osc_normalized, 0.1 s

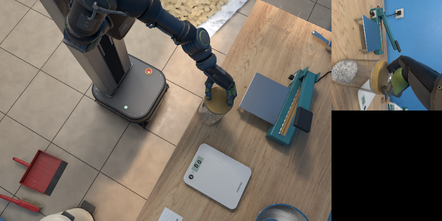R 529 -88 190, 23 -59 -78, 95 31 5, 51, tips 6 20 112, 19 89 112, 6 85 114, -11 87 111, -28 86 96. Camera 502 -415 981, -13 24 -96, 87 49 1

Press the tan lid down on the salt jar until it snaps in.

[0.005, 0.006, 0.052, 0.010, -0.032, -0.009, -0.38, -0.001, -0.010, 0.001, 0.000, 0.000, 0.000, 0.001, 0.006, 0.000, 0.000, 0.000, 0.000, 0.000, 0.000, 0.000]
